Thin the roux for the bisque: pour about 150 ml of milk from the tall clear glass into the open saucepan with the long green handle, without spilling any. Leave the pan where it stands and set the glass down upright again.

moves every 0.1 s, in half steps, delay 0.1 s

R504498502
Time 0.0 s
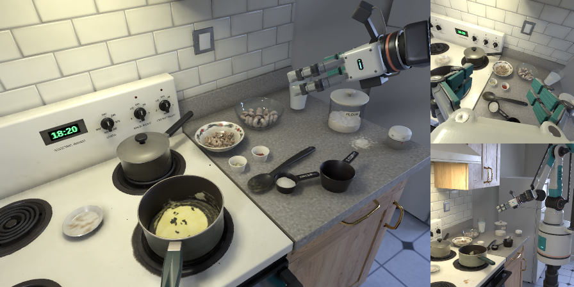C534 R547560397439547565575505566120e656446357

hold
R504498505
R507502517498502499500
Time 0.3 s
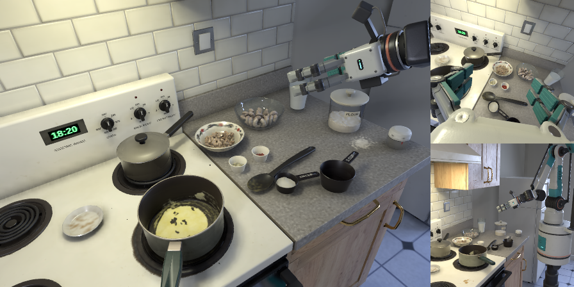C534 R547560397440547565575505566120e656446357

R513508532496504498500
R518516551495506497500
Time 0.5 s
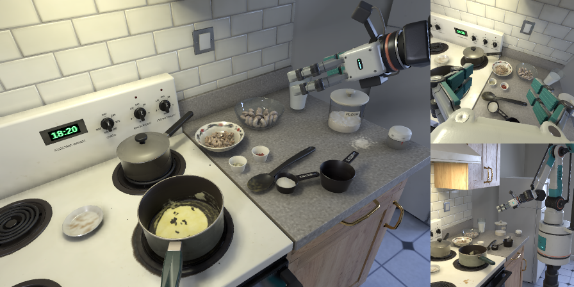C534 R547561399441548565575505565120e655446357

R524522570491510495500
R530528584489512494500
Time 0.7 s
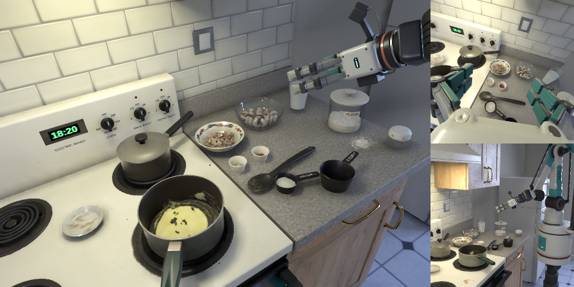C534 R549563405443550565577505563120e654446358

R533530595490514493500
R535532600490514493500
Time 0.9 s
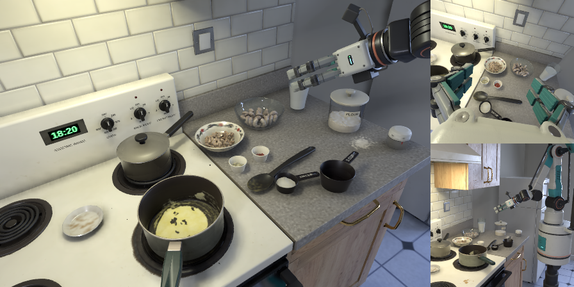C534 R551566412446553565579506561120e653446359

R535532600489514492500
R537532601489514492500
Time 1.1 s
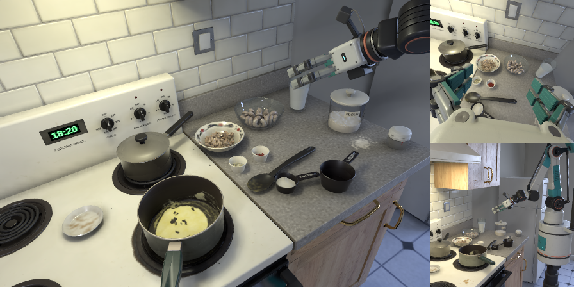C534 R555570423450557566582506556120e649447362

R537532601489516492500
R536534598489516492500
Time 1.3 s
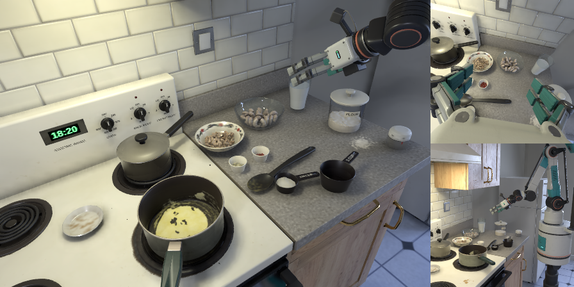C534 R558574435455561565585506552120e645447365

R534534598489514492500
R535532600490514493500
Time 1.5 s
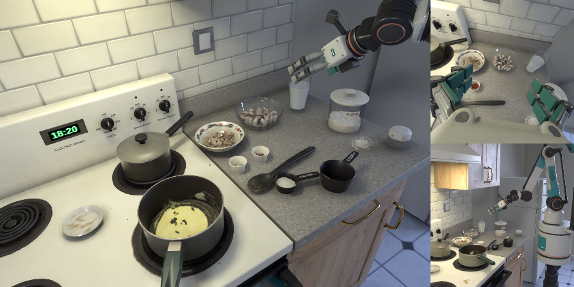C534 R563579448462566564589506546120e640449373

R535532600490516493500
R534534598489516492500
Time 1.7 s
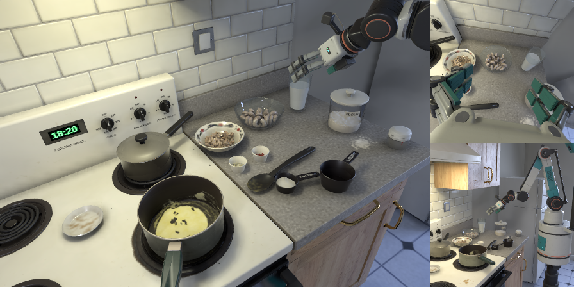C534 R565581457465569564590506543120e638450376

R534534598489514492500
R534532598489514492500
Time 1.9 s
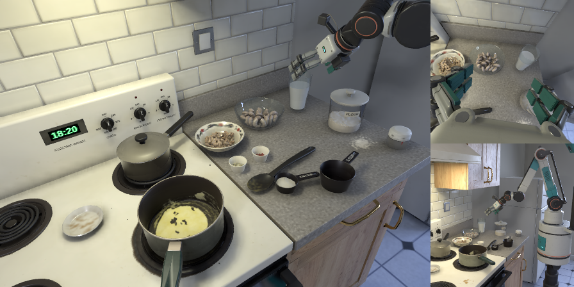C534 R568586468471572563593505537120e635453383

R534530598489514492500
R532530592490514493500
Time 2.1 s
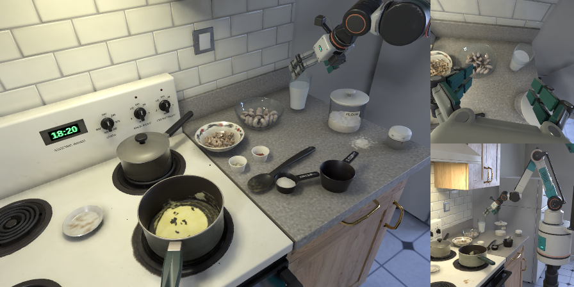C534 R572589479476576560594504533120e633455390

R529528586490512493500
R522522569492510494500
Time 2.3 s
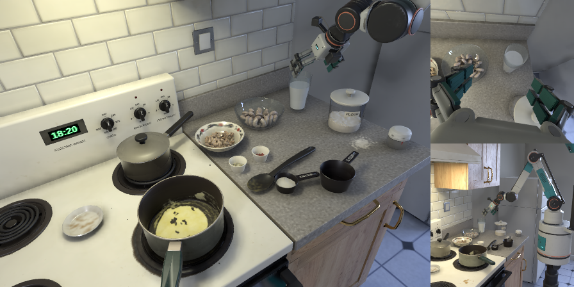C534 R575593490481579558596503528120e631459397

R518514548496508495500
R513506527497506496500
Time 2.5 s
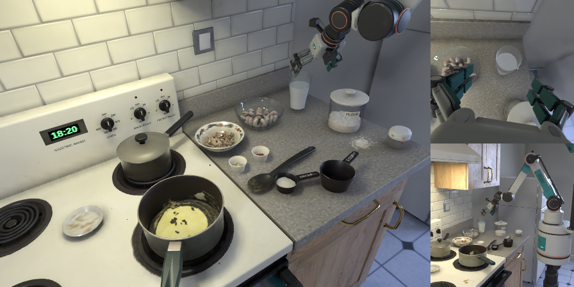C534 R578596498485582556597501524120e630462402

R507502513
R503498504
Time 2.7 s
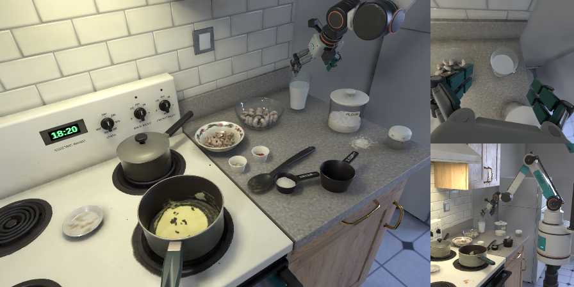C534 R579598502488583555598500522120e630463404

hold
hold
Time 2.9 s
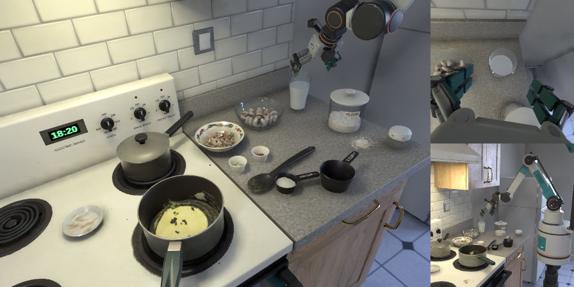C534 R579598503488583555598500521120e630463405

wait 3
R503494495
hold
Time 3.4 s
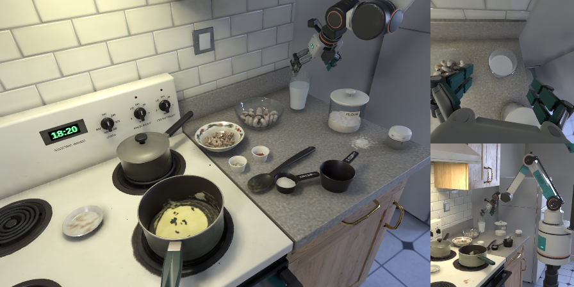C534 R579598503488583555598500521120e630463405

hold
hold
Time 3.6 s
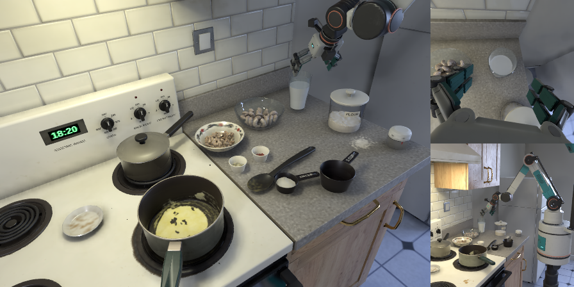C534 R579597502488583555598500521120e630463405

R500502500
R498508504
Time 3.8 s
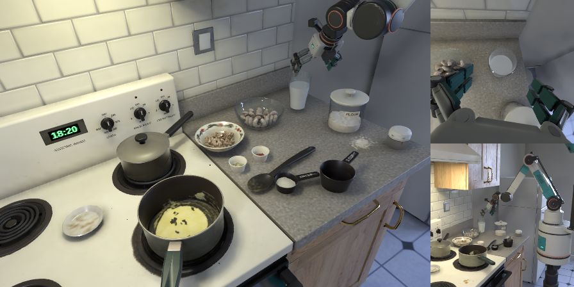C534 R579597502488583555598500521120e629463405

R496524512
R493540521
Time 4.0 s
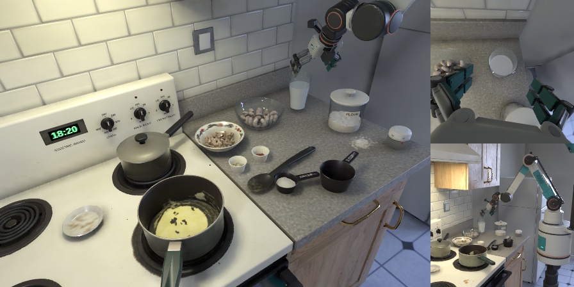C534 R579599503488582555598500521120e628465407

R491554534
R490564540
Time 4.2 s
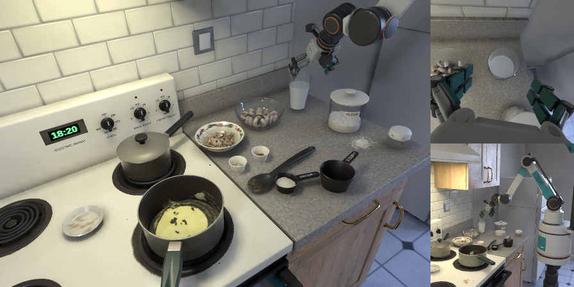C534 R578603505488582555598500521120e627467410

R493562539
R496552534
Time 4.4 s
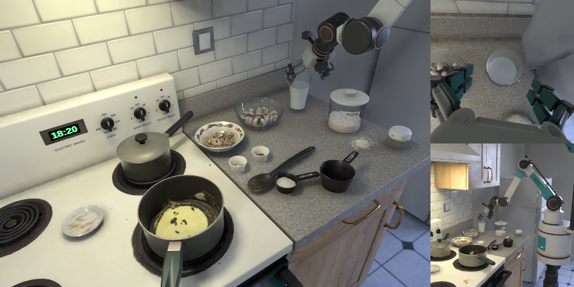C534 R577611510488582555598500521120e623473416

R498540526
R497530519
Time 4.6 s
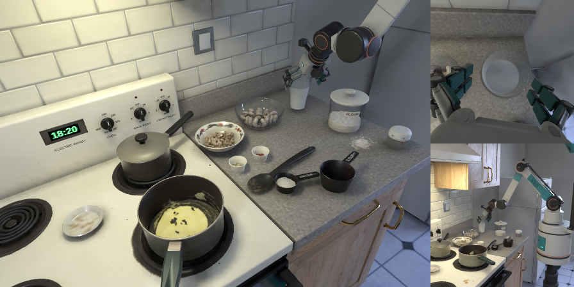C534 R576617514488582555598500521120e621479421

R498518512
R499508506
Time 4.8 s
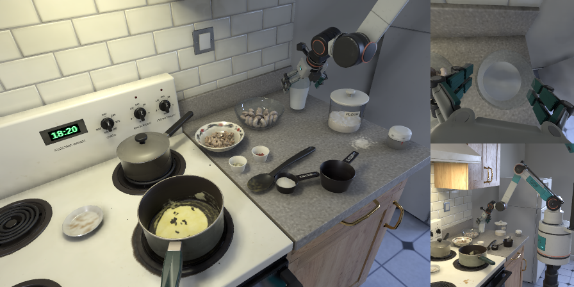C534 R575622517488582555598500521120e619484425

hold
hold
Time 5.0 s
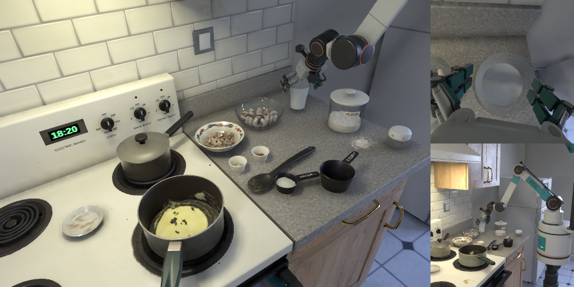C534 R575623518488582555598500521120e619484425

R502498496500500500460
R501498498500500500460
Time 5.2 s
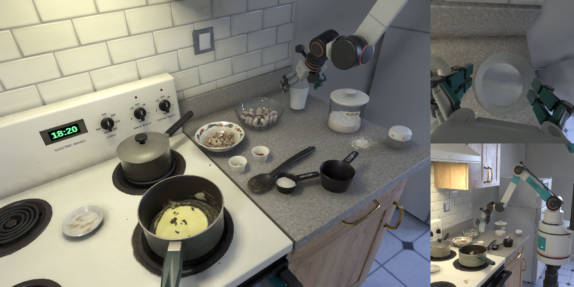C534 R575623518488583555598500521120e619484425

R501496498500500500460
R501496498500500500460
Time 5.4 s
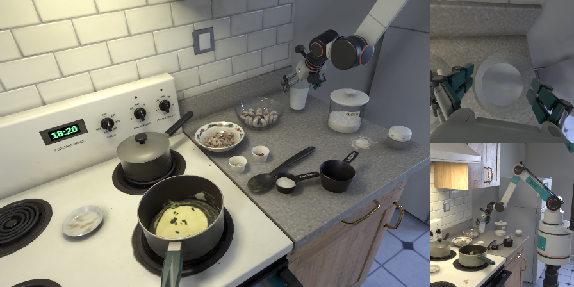C534 R575623518488583555598500521112e619484425

R502496496502500501460
R501498498502500501490
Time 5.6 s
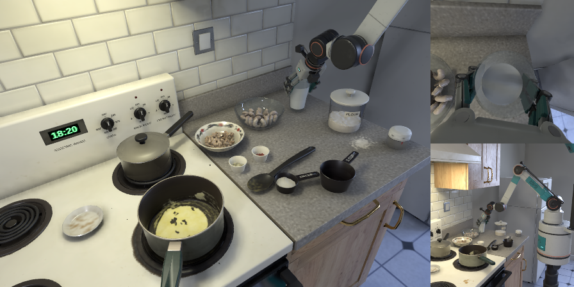C534 R575623518488583555598500521083e619484425

R501498498500500500490
R501498498500500500490
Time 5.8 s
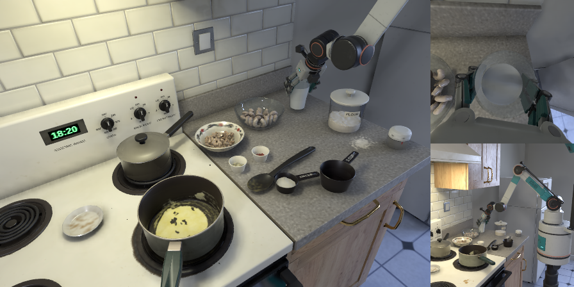C534 R575623518488582555598500521082e619484425

hold
hold
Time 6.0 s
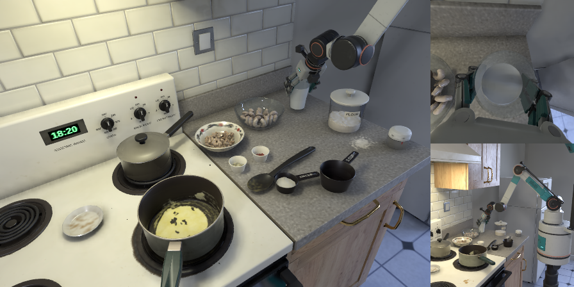C534 R575623518488582555598500521082e619484425

hold
hold
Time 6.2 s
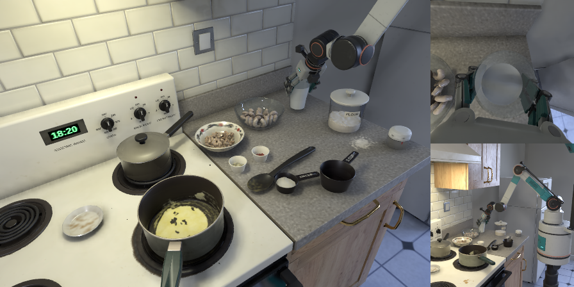C534 R575623518488582555598500521082e619484425

R501494498
R501488498
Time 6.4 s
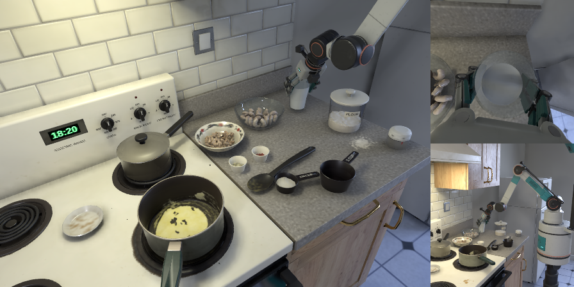C534 R575623518488582555598500521082e619484425

R502474496
R502454492
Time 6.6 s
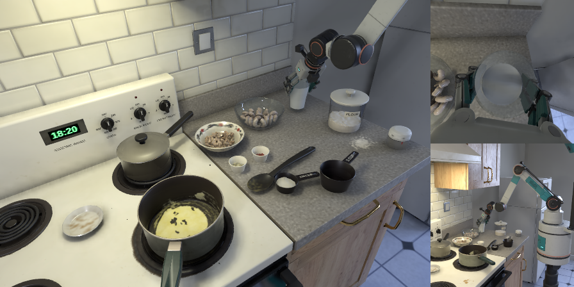C534 R575622518488583555598500521082e619484425

R494432481
R484416471
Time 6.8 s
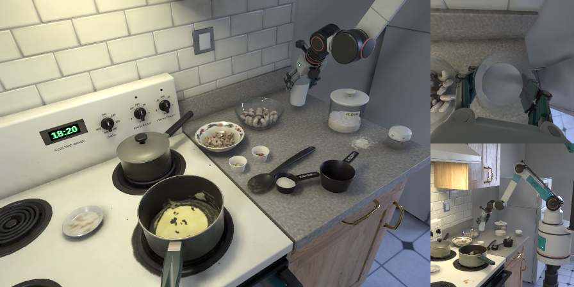C534 R575617517488583555598500521082e620481423

R471416453502498501500
R460426435
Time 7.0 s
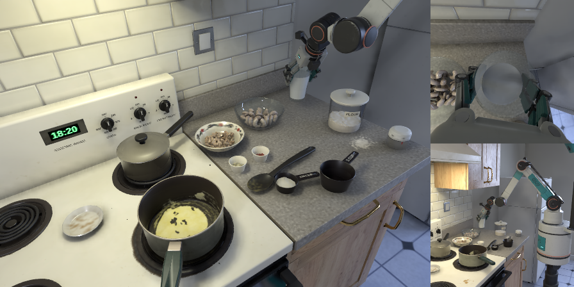C534 R572608514488583555598500521082e622475417

R452442424502496501500
R448454418500496500500
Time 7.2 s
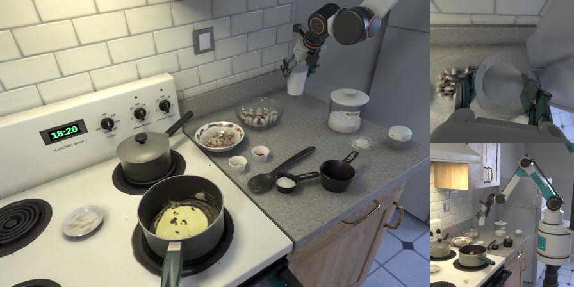C534 R567601506488582555597500522082e623469410

R446464414499496502500
R444472414500494500500
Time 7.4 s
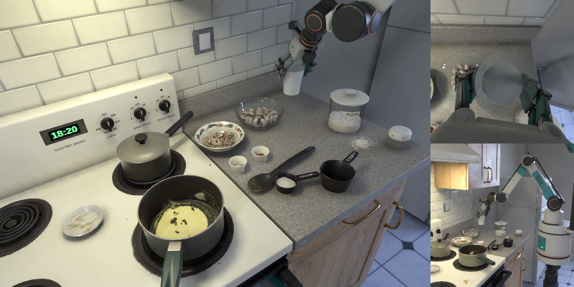C534 R561597497487583555597500524082e623465404

R442476413500492500500
R442480410500492500500
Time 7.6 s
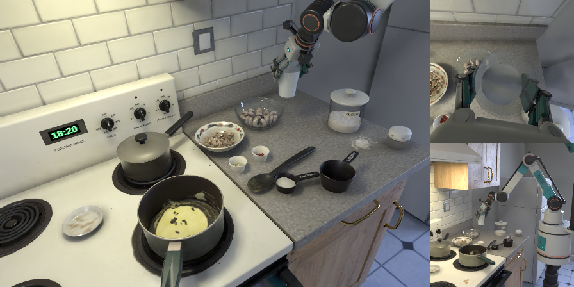C534 R555594488486582555597499526082e622463398

R442482408499492502500
R443484411499492502500
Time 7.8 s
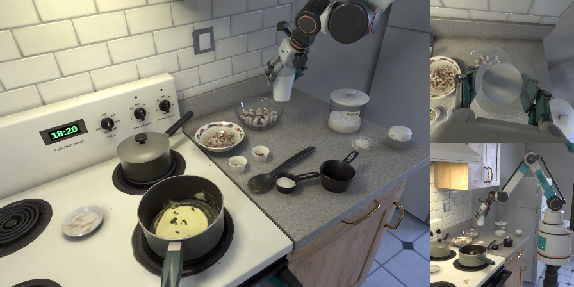C534 R548593478484582554596499529082e621461393

R443484411499490502500
R442486410500490500500
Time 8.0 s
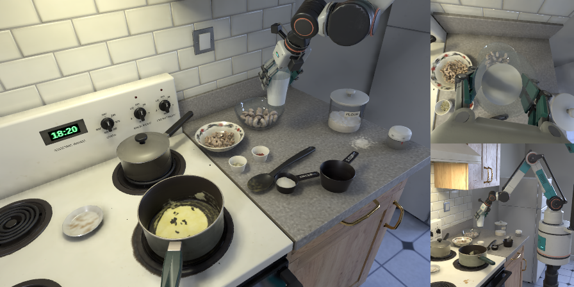C534 R540591466481583553594500533082e619460387

R442488410500492500500
R442488410500492500500
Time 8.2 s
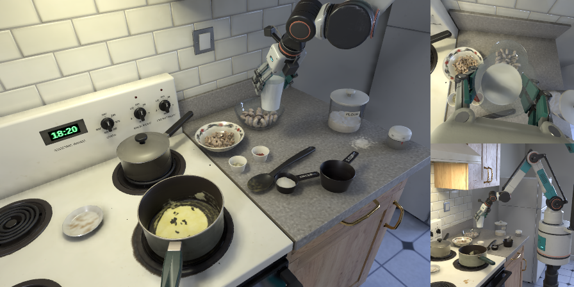C534 R534590456480582553593500536082e617459382

R443488411499490502500
R443490411499490502500
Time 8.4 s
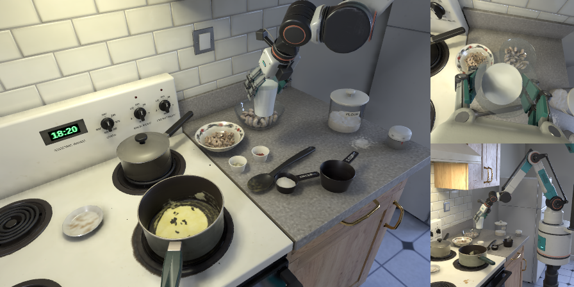C534 R529590448479582553593499538082e616459380

R443490411499490502500
R443490411500490500500
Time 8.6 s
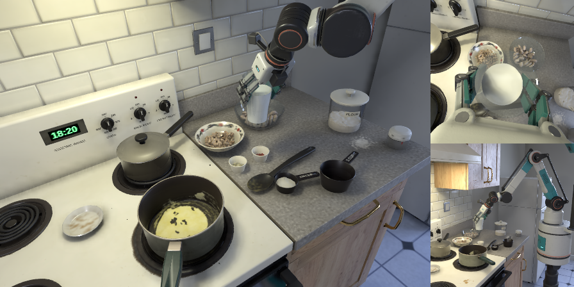C534 R523589438477582552591500541082e615459377

R442492413500492500500
R441492412499492502500
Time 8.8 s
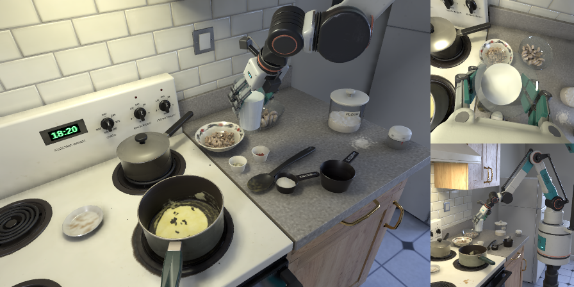C534 R514589426475582551589500545082e611460371

R442492413499490502500
R445492412500490500500
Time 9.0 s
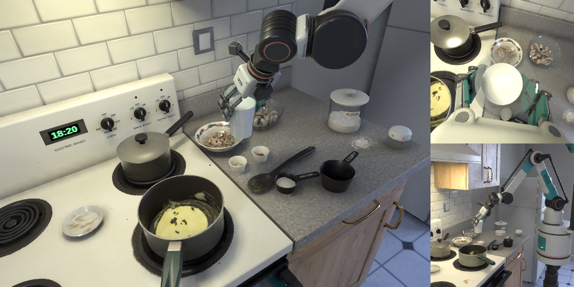C534 R508589416473582550588500548082e609461368

R445492412500490500500
R442492413497490501500
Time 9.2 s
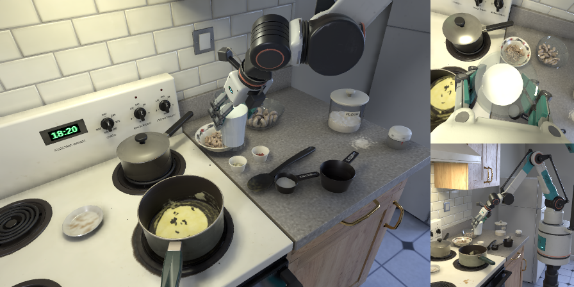C534 R501588406471582549586499551082e607462364

R442492413496492503500
R442492413494492503500
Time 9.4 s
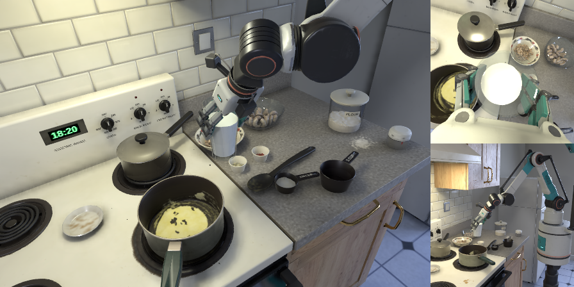C534 R496588399470583548585500553082e605463363

R444492414489490508500
R444490414482490513500
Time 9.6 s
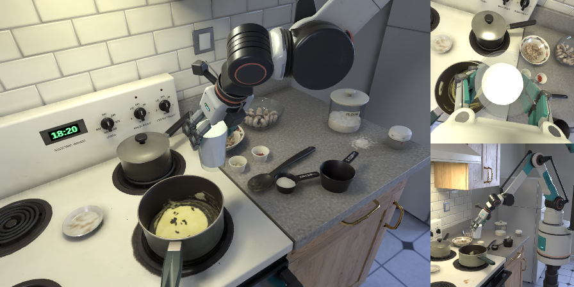C534 R490588389468583545583503555082e603464359

R444490414476490515500
R444490414475490514500
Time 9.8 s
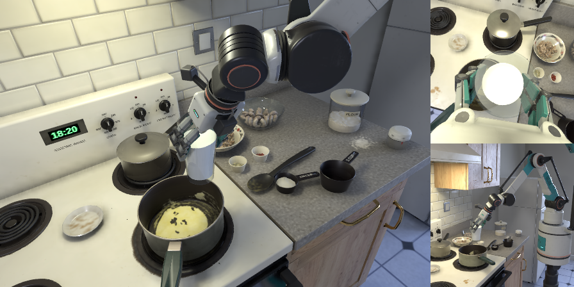C534 R483588379462585537581511558082e602465357

R443492415475492514500
R445490416475492514500
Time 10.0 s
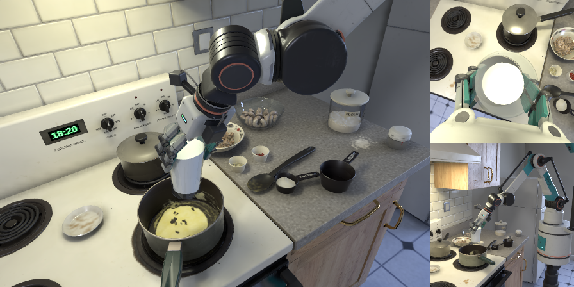C534 R475587366456586525578522559082e599467355

R452490424477492513500
R459490437480492512500
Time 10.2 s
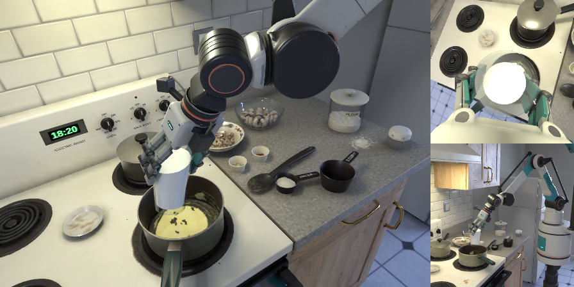C534 R471587359452586518575529559082e599468354

R471492453484494509500
R481492467487496507500
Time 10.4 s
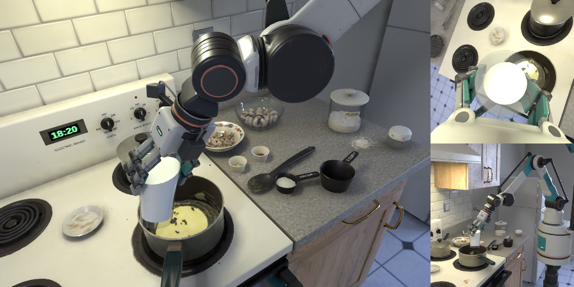C534 R465587351449585510572537559082e596469352

R491492484
R497492496496500503500
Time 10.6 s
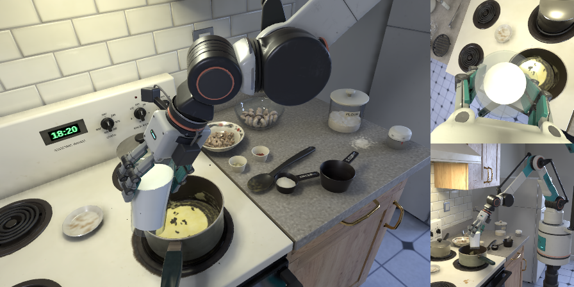C534 R464587349447585508571539558082e596470352

R502492501497500501500
hold
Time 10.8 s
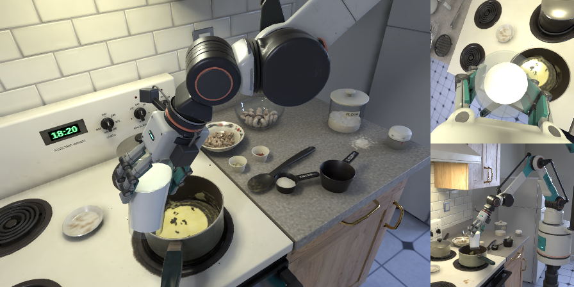C534 R464587349447585507571540558082e596470352

hold
hold
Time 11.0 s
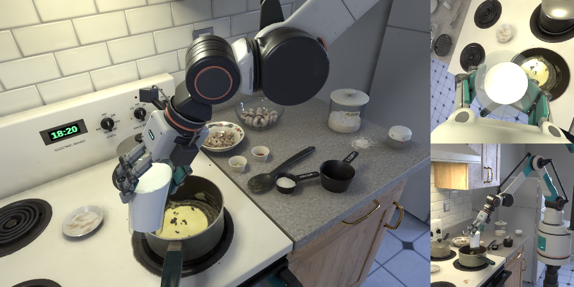C534 R464587349447585507571540558082e596470352

hold
R504492505
